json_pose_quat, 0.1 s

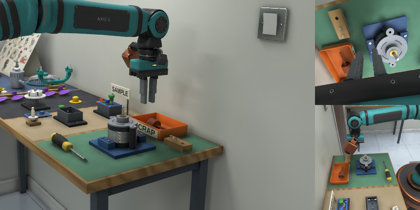R 713 -160 153, 0 0 -100, -95 33 0, 20. Camera -278 -803 442, 83 51 -25, 53 -85 4
{"arm": {"position": [0.713, -0.160, 0.153], "rotation": [0.001, -0.581, 0.814, 0.002], "gripper": 0.020}}

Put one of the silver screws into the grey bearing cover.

{"arm": {"position": [0.751, -0.203, 0.112], "rotation": [0.000, -0.581, 0.814, -0.001]}}
